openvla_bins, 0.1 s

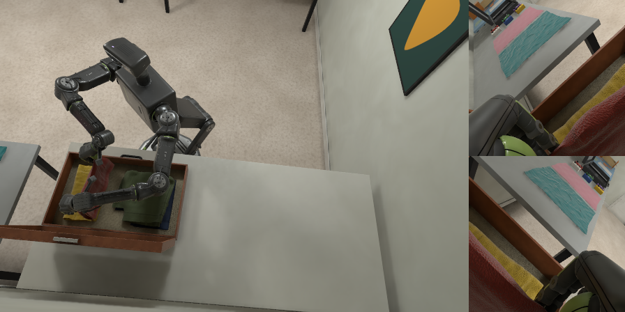R -686 25 1395, -11 43 90, -99 3 -14, 3, tips 12 32 124, 22 50 126, 5 50 127, -13 48 122, -28 49 109. L -705 222 1295, -11 42 90, 97 24 0, 2, tips 20 -33 124, 21 -51 126, 2 -48 126, -13 -47 122, -28 -49 109. Base. Camera 1516, 10 -43 -90

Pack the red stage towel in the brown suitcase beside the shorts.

124 130 132 128 129 128 0 128 128 128 128 128 128 128 128 128 128 128 128 128 128 128 124 130 132 128 129 128 1 128 128 128 128 128 128 128 128 128 128 128 128 128 128 128 128 128 128
